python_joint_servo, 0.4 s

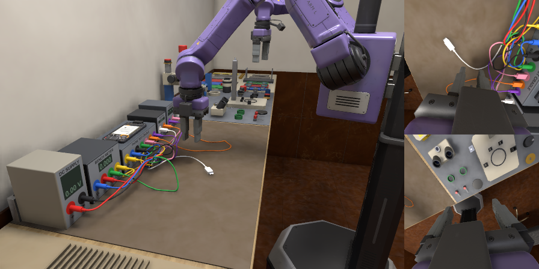R joints 139 39 61 105 94 104 -157, 447 -142 260, 0 0 -100, 0 -100 0, 94. L joints 149 4 -30 112 32 -47 70, 425 431 88, 0 0 -100, 98 18 0, 29. Torso joints 637. Base. Camera -35 1086 412, 50 -78 -37, -84 -54 0
right.servo_j([2.430, 0.673, 1.063, 1.841, 1.644, 1.817, -2.737])
right.gripper.move(0.094)
left.servo_j([2.599, 0.061, -0.519, 1.956, 0.552, -0.820, 1.224])
left.gripper.move(0.029)
torso.move(0.637)
base.move(0.000, 0.000, 0.000)

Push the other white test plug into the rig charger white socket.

right.servo_j([2.430, 0.673, 1.064, 1.841, 1.644, 1.816, -2.736])
left.servo_j([2.617, 0.019, -0.675, 2.141, 0.732, -0.742, 1.565])
